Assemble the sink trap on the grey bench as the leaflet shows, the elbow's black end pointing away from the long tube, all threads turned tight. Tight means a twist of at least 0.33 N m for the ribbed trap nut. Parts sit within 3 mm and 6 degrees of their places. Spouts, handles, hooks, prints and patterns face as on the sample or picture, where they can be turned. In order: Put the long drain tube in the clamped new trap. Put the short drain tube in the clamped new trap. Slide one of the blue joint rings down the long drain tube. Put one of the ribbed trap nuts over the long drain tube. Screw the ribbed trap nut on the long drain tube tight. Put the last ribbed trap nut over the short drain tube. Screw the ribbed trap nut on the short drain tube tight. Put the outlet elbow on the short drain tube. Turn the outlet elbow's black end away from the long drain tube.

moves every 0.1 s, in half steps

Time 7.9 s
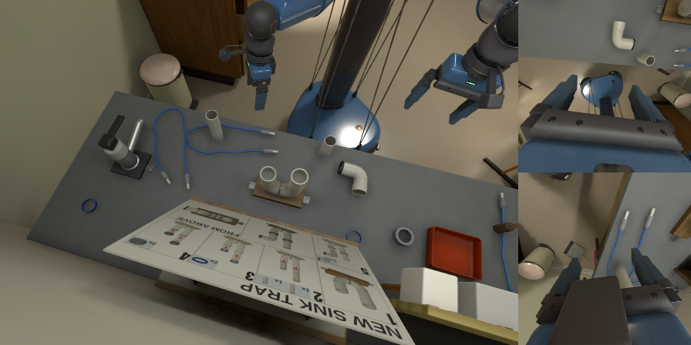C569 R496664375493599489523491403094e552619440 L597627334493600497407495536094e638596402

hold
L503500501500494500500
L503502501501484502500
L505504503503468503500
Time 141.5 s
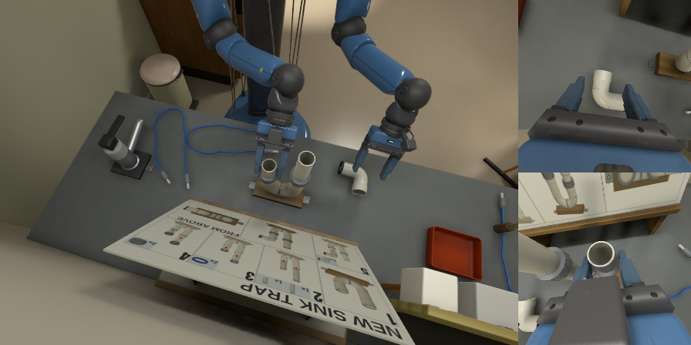C569 R504658308477564426404499529049e470643414 L577674314478581446405494529069e567645421

R496500501499534498510
R496500501499518498500
hold
hold
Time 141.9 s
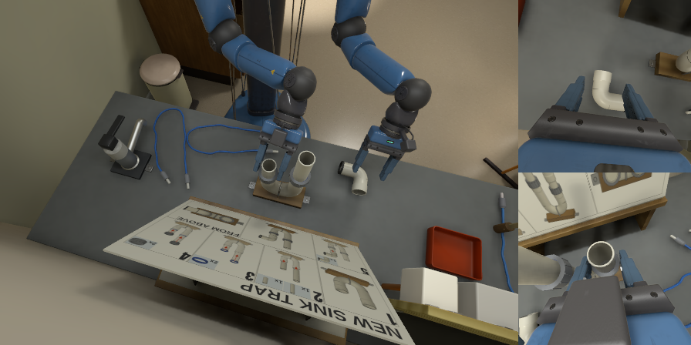C569 R504658308469564430408499540059e474641410 L577674314478581446405494529069e567645421

hold
hold
hold
hold
R500500500500488500500
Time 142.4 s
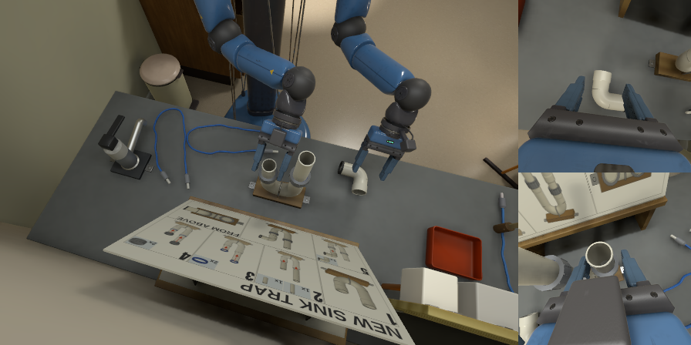C569 R504658308469564429408500540059e474641410 L577674314478581446405494529069e567645421

R502500499500472500500
R502500499500454500500
R504500501500438500500
R504500501500428500500
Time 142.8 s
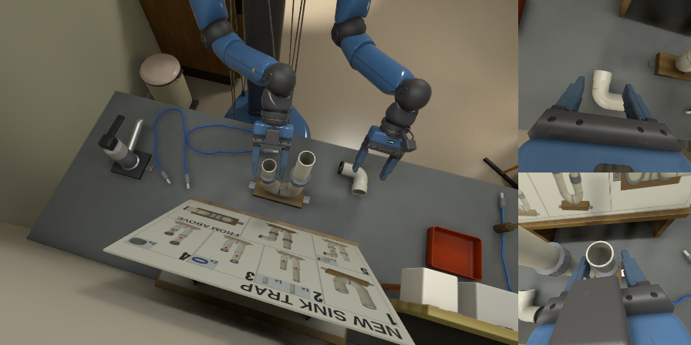C569 R504659308489564424401500514059e466645417 L577674314478581446405494529069e567645421

R504498501498426501500
R504498501498426501500
R507500502500424500500
R507500502500424500500
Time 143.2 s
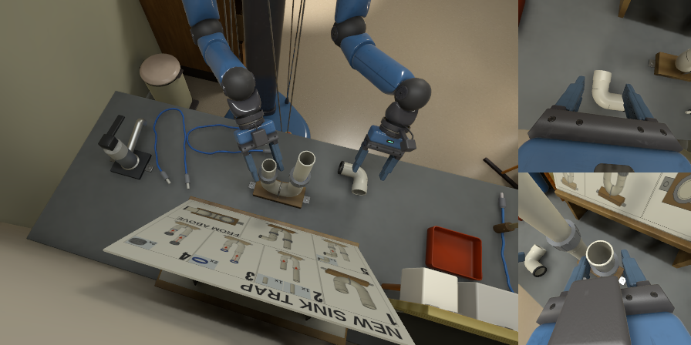C569 R505659308536564432412499453059e459646420 L577674314478581446405494529069e567645421

R506500504500424500500
R506498504499422498500
R506498504499424498500
R504498507500424500500
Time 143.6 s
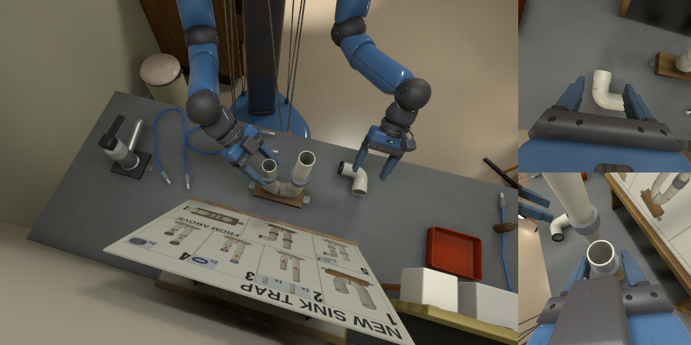C569 R506659309565564458446500416059e457643407 L577674314478581446405494529069e567645421

R502498508500424500500
R502498506500424500500
R502500506501424502500
R500500506499426503500
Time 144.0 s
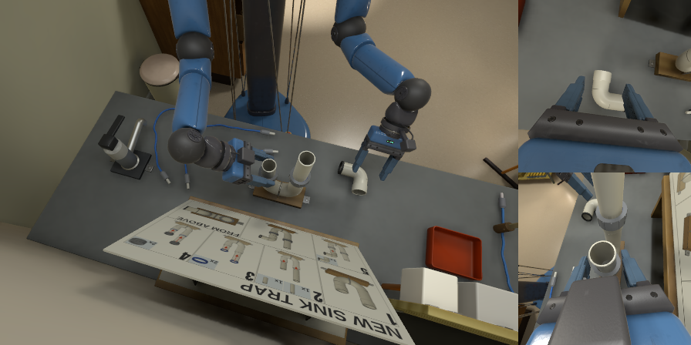C569 R507659310577564506508500400059e456632386 L577674314478581446405494529069e567645421

R498500507498432501484
R497498505500448500500
R499500504501466502500
R501500504501484502500
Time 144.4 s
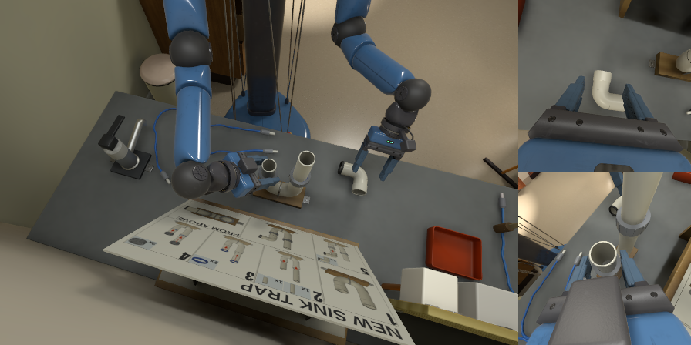C569 R506658311569564535546499411050e459618370 L577674314478581446405494529069e567645421

hold
R499500504500512500500
R499502503500526500492
R501502502501546502500
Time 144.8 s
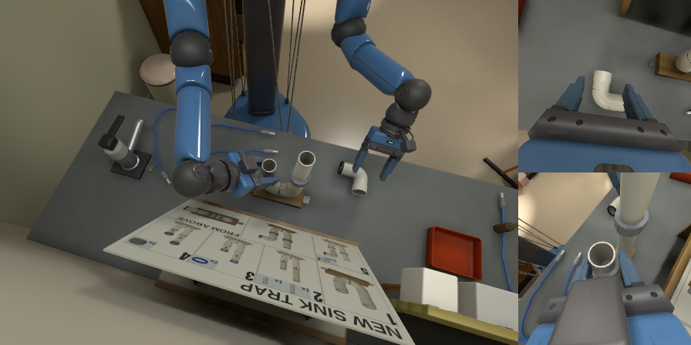C569 R507658311571564531540499408049e458621372 L577674314478581446405494529069e567645421

R500502500500564500500
R500502500502572499500
R499502498502576499500
R499502498502576499500
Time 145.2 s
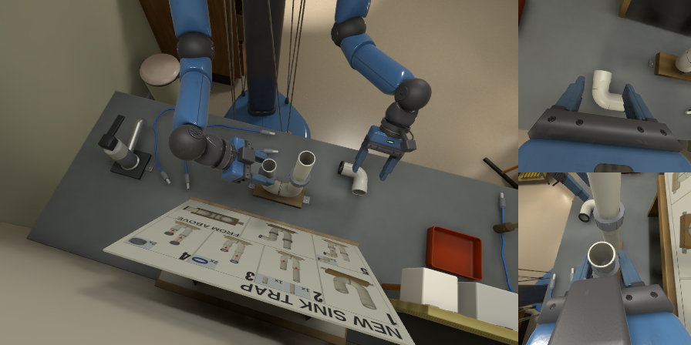C569 R507658310577564491490499401049e456636393 L577674314478581446405494529069e567645421

R497502499502576499500
R497502499502576499500
R496502499502576499500
R496502499502576499500
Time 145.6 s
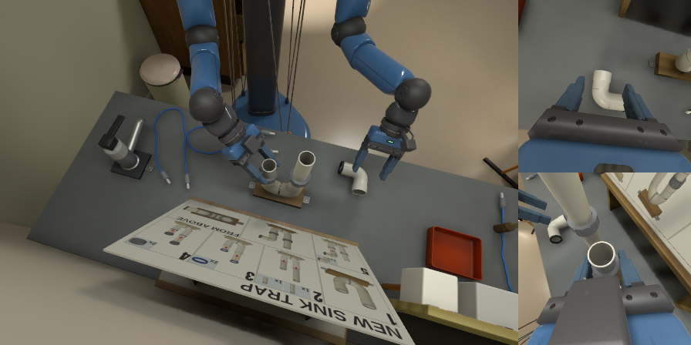C569 R506659309563564455443499418049e458644412 L577674314478581446405494529069e567645421

R496502499502576499500
R494502500501576497500
R494502500499576498500
R494502500499574498500
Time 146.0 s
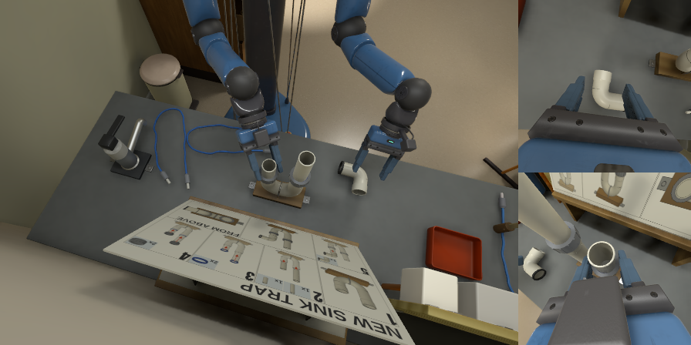C569 R505659308523564426405499470049e461646420 L577674314478581446405494529069e567645421

R494502502501574497500
R494502502501574497500
R492502502499570498500
R495502504499554498500
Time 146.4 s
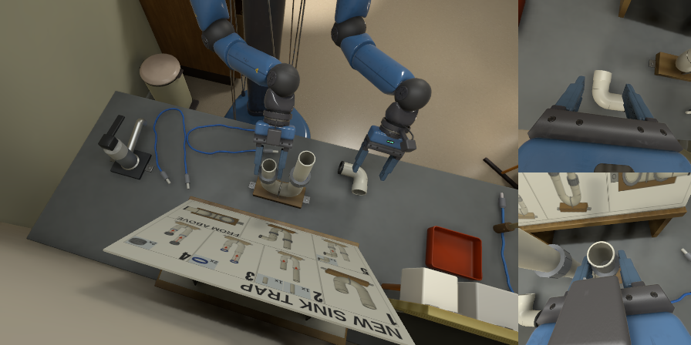C569 R504659308481564425403499524049e470643414 L577674314478581446405494529069e567645421

R495500504499536498510
R497500503499518498500
hold
hold
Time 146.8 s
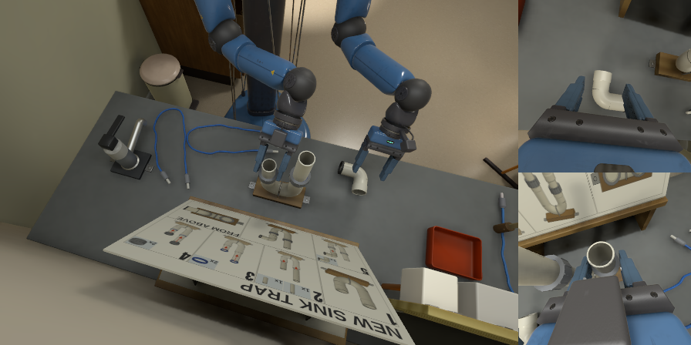C569 R504659308469564430408499540059e474641410 L577674314478581446405494529069e567645421

hold
hold
hold
hold
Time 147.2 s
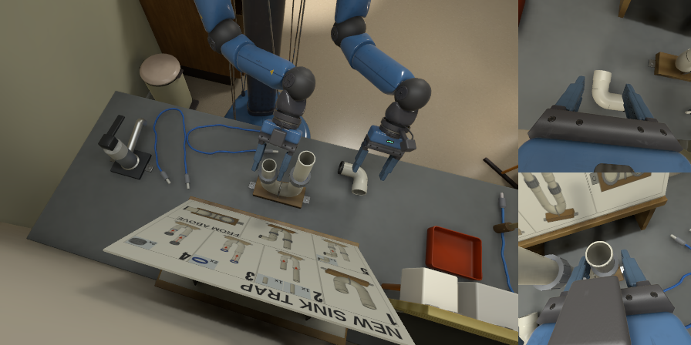C569 R504659308469564429408500540059e474641411 L577674314478581446405494529069e567645421

hold
hold
hold
hold
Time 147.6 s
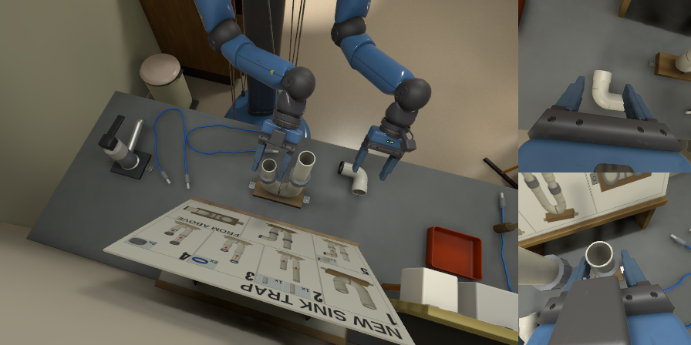C569 R504659308469564429408500540059e474641411 L577674314478581446405494529069e567645421

hold
hold
hold
hold
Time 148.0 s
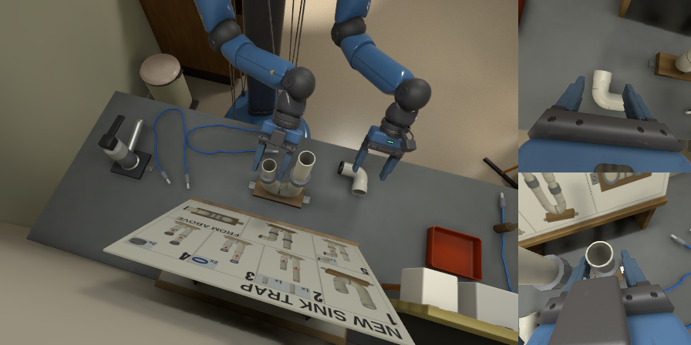C569 R504659308469564429408500540059e474641411 L577674314478581446405494529069e567645421

hold
hold
hold
hold
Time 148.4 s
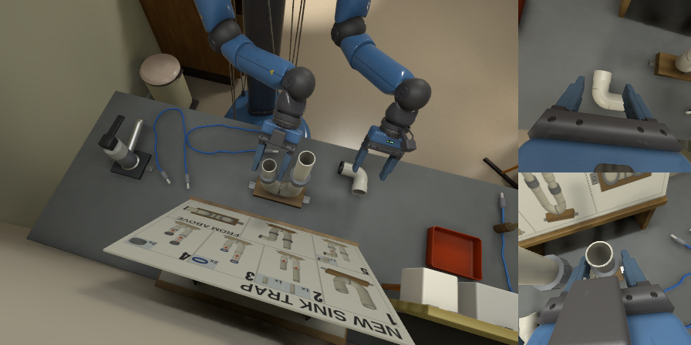C569 R504659308469564429408500540059e474641411 L577674314478581446405494529069e567645421

hold
hold
hold
hold
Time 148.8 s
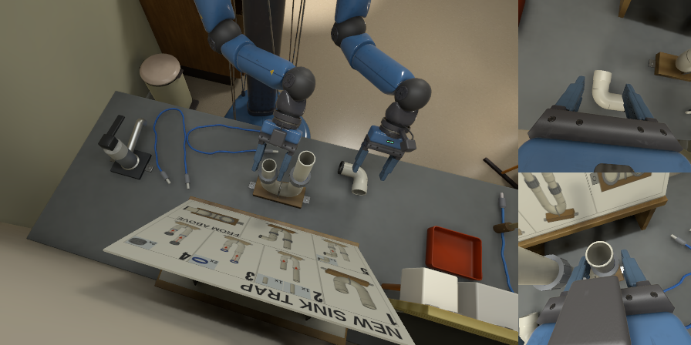C569 R504659308469564429408500540059e474641411 L577674314478581446405494529069e567645421

hold
hold
hold
R500500500500488500500 L498510494
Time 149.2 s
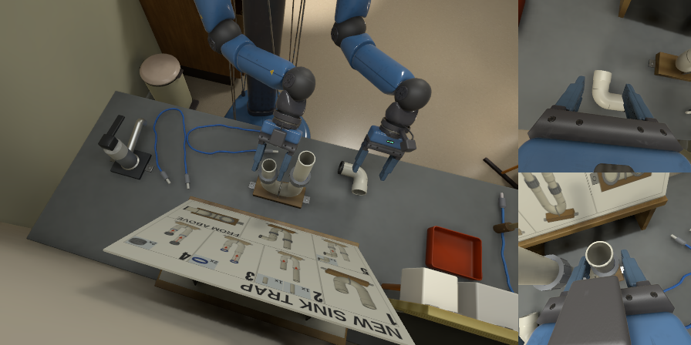C569 R504659308469564429408500540059e474641411 L577674314478581446405494529069e567645421

R502500499500474500500 L498524486
R502500499500454500500 L494538481
R504500499500436500500 L492548475
R504500499500428500500 L492548475
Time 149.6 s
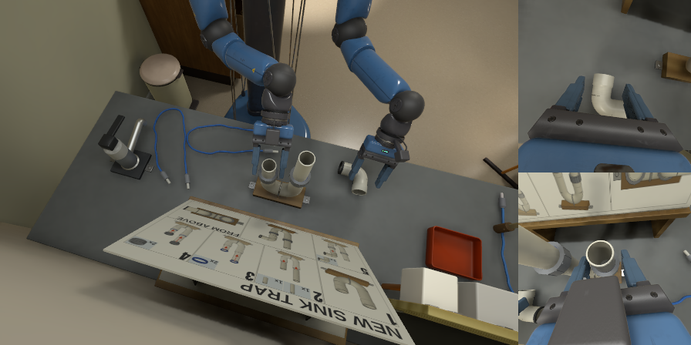C569 R504659308489564424401500514059e466645417 L576681311478581446405494529069e568644418

R504498501500426500500 L491542480
R505498503498426501500 L493536485
R508500504498424501500 L496526487499500498460
R508500504500424500500 L498514492499500498460
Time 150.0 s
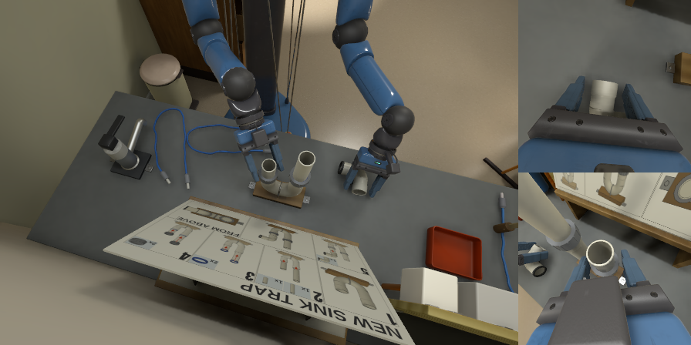C569 R505659308536564432412499453059e459646420 L574690306479581446405494529069e568643416

R505500503500424500500 L499504498500500500460
R506498504499422498500
R506498506499422498500
R504498505500424500500 L500500500500500500460
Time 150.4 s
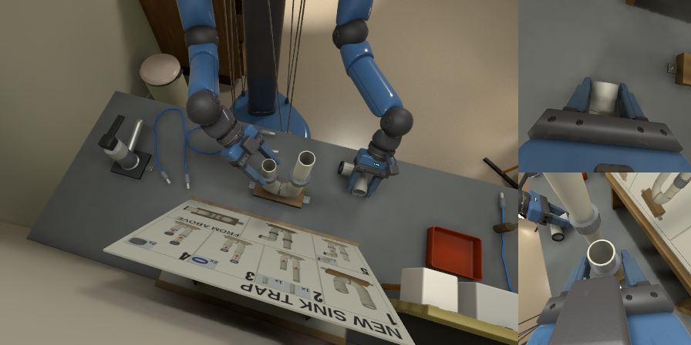C569 R506659309568563463452500412059e457643407 L574691306479581446405494529044e568643415

R502498506501424502500 L500500500500500500460
R502498508500424500500 L500500500500500500490
R500500506500426500500 L500500500500500500490
R499500504498428501500 L501500502500500500490
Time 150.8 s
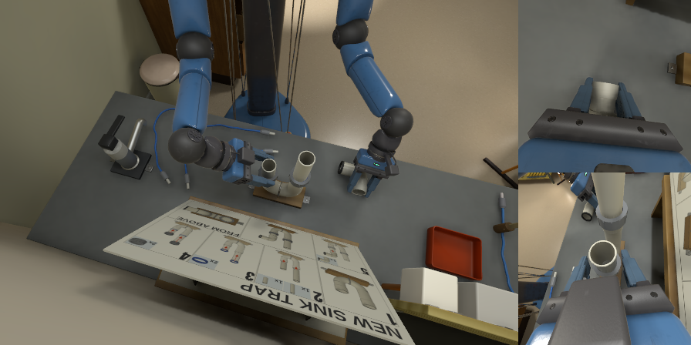C569 R507659310577563506508500400059e456632386 L574691306479582446405494529043e568643415

R499500504499430503484
R500500506501446502500
R499500504500466500500
R499500504500484500500
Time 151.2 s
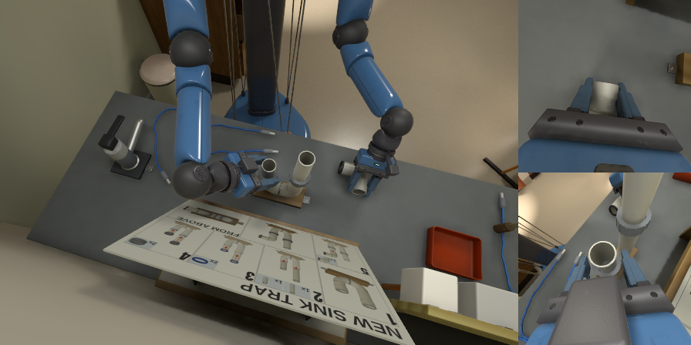C569 R506659311569563536547499412054e459618370 L574691306478582446405494529043e568643415

hold
R499500504501512502500
R499500503501526502500
R500500500501546502492
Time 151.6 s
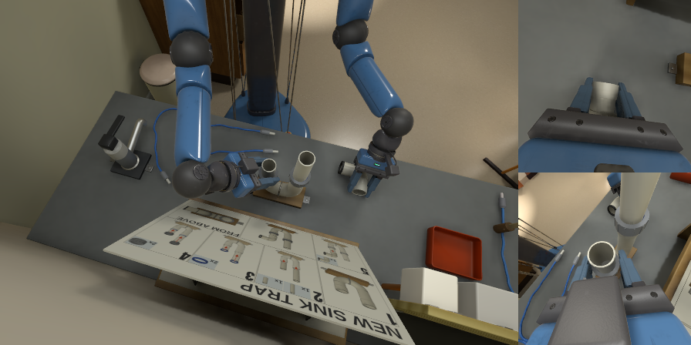C569 R507659311571564531541499409050e458621372 L574691306478582446405494529043e568643415

R500500500503562501500
R500500500502572499500
R499500498502574499500
R497500499502574499500
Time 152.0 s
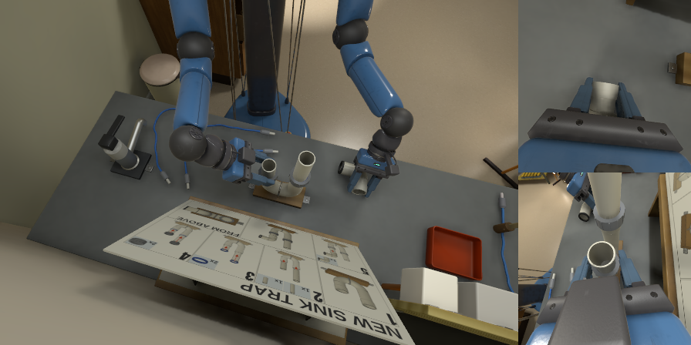C569 R507659310577564492491499400050e456636392 L574691306478582446405494529043e568643415

R497500499502576499500 L500500500
R497500499502576499500
R496500499501576497500
R496500499501574497500
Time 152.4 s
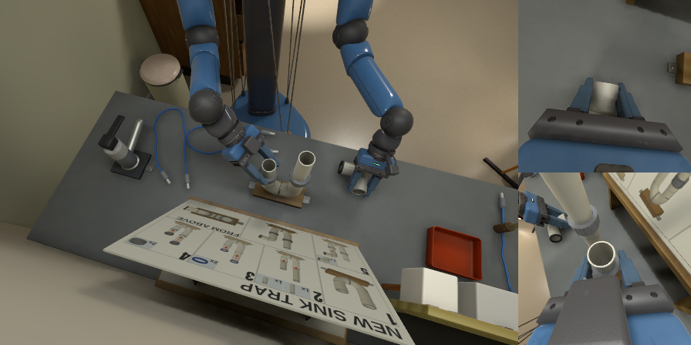C569 R506659308560564452438499421050e458644412 L574691306478582446405494529043e568643415

R496500499501574497500
R494500500501574497500
R494500500501576497500
R494500502501576497500
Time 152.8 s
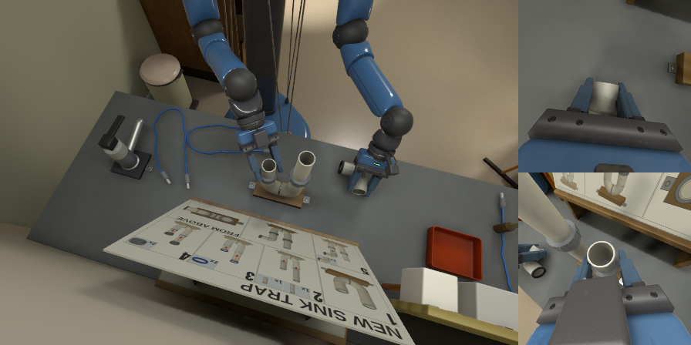C569 R505659308525564427406499467050e461646420 L574691306478582446405494529043e568643415

R494500502499572498500
R494500502499564498500
R494500502499556498500
R495500504499548498500
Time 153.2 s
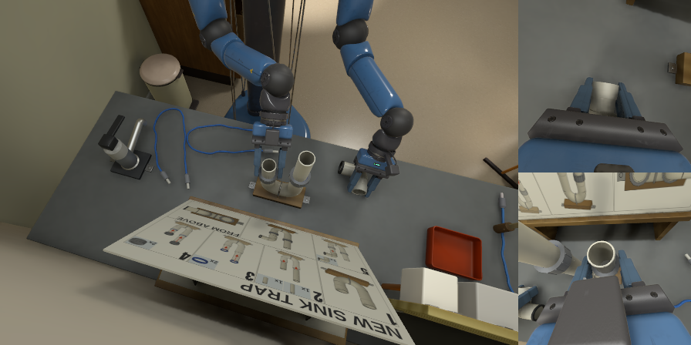C569 R504659308488564424401499515050e468644415 L574691306478582446405494529043e568643415

R495500504499538498500
R497500503499530498500
R497500503499524498500
R497500503499514498500
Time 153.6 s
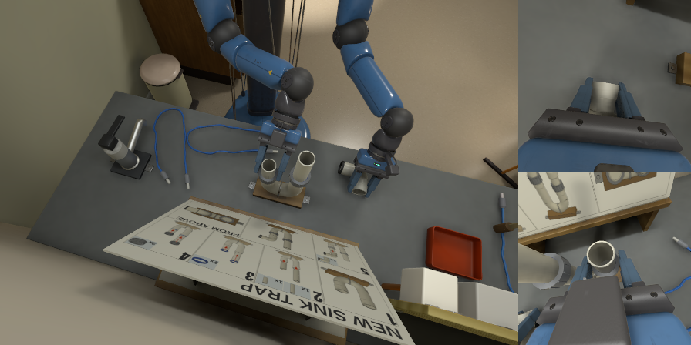C569 R504659308470564429407499538050e474642411 L574691306478582446405494529043e568643415

hold
hold
hold
hold
hold
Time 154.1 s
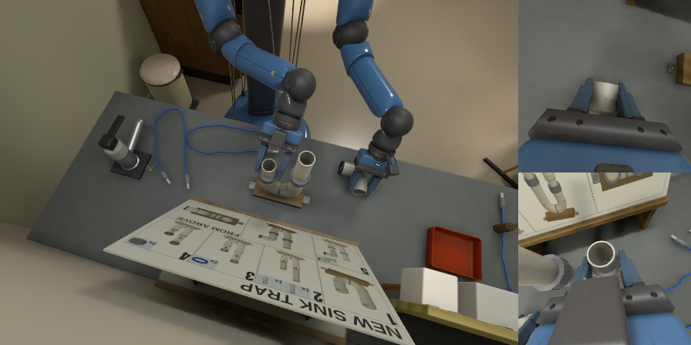C569 R504659308469564429408499539050e474641410 L574691306478582446405494529043e568643415

hold
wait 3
R499498503499500498510
hold
hold
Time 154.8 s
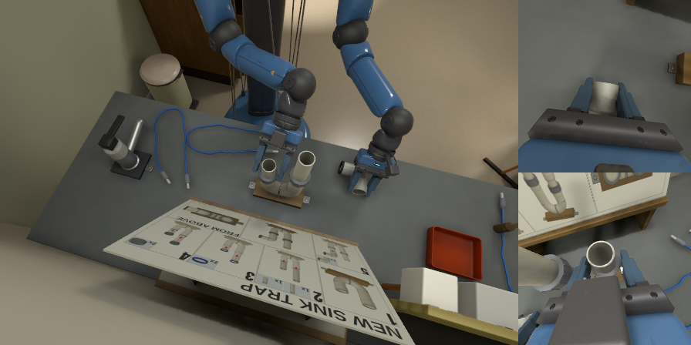C569 R504659308469564430408499540060e474641410 L574691306478582446405494529043e568643415

hold
hold
R500500500499490498500
R502502499500476500500
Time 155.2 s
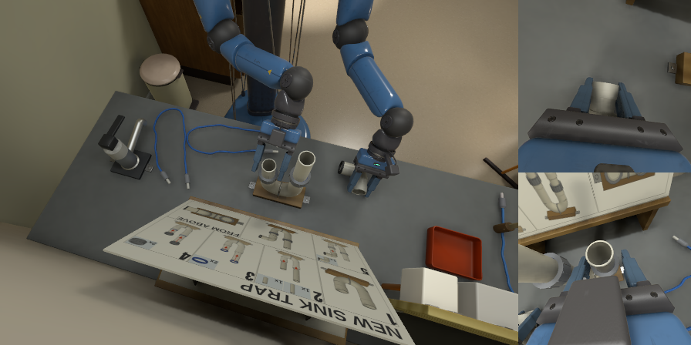C569 R504659308472564429407500537060e473642411 L574691306478582446405494529043e568643415

R502502499500458500500
R504500499500440500500
R504498499500430500500
R504498501499426498500
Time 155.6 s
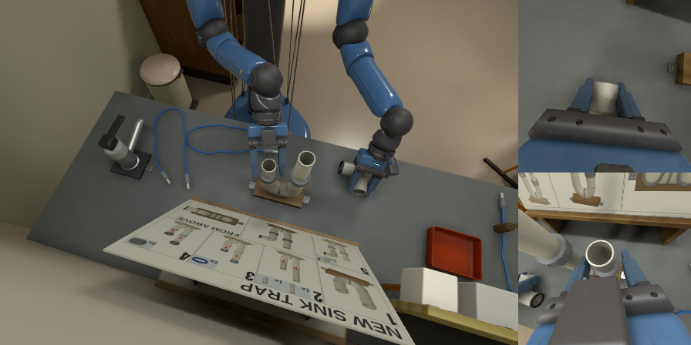C569 R505659308508564424401500489060e464645418 L574691306478582446405494529043e568643415

R505498503497426499500
R507500502498426501500
R507500502500426500500
R506500504500430500483
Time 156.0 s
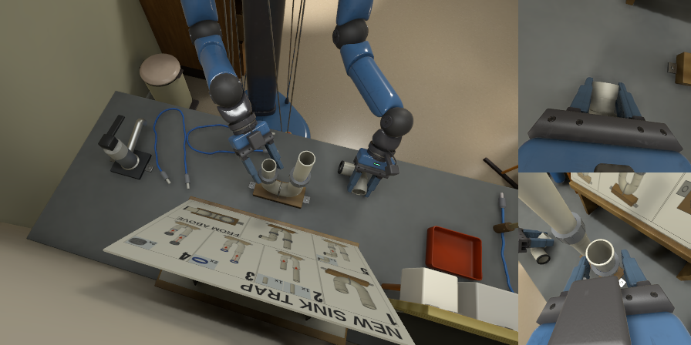C569 R506659308548564439421500438060e459646419 L574691306478582446405494529043e568643415

R505496503498446501500
R503498503500464500500
R503500503500480500500
R501500502500494500500
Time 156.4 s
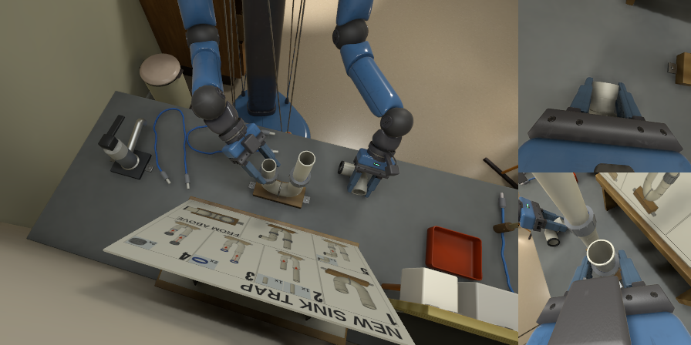C569 R506659309561563452438500422050e457645413 L574691306479582446405494529043e568643415

R500500500500508500500
R500500500500522500500
R499502498501542502492
R499502498501558502500
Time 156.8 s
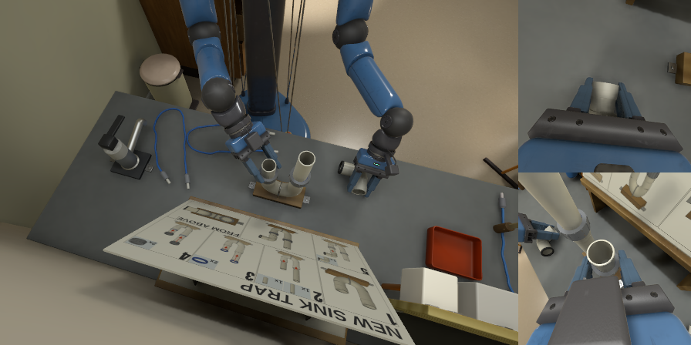C569 R506659309548564439421500438050e458645417 L574691306479582446405494529043e568643415

R497502497500568500500
R495502497502572499500
R494502500500576500500
R494500500500576500500
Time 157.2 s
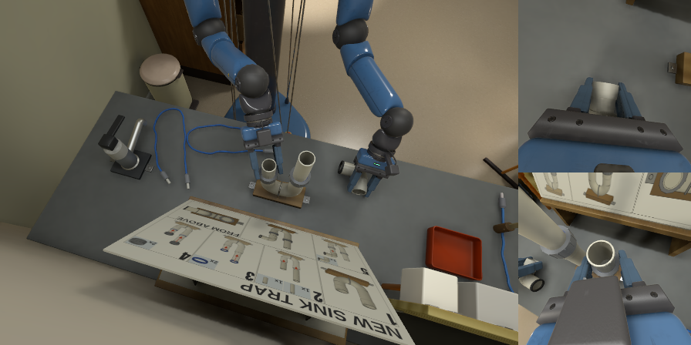C569 R505659308517564425403500477051e461646420 L574691306478582446405494529043e568643415

R494500500500572500500
R494500500498562501500
R496498499498552501500
R495498504500546500500
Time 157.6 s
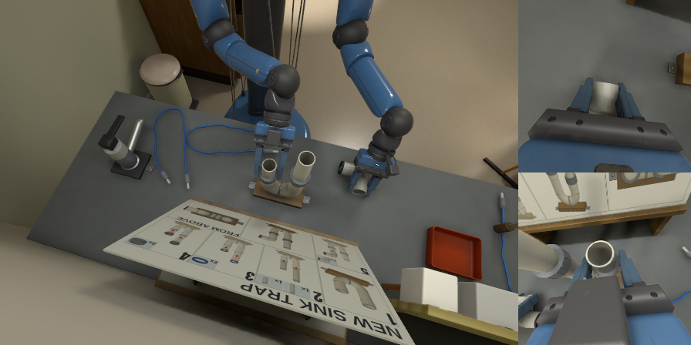C569 R504659308482564425403500523051e469644415 L574691306479582446405494529043e568643415

R494498502500538500500
R496498499498530501500
R496498499498520501500
hold
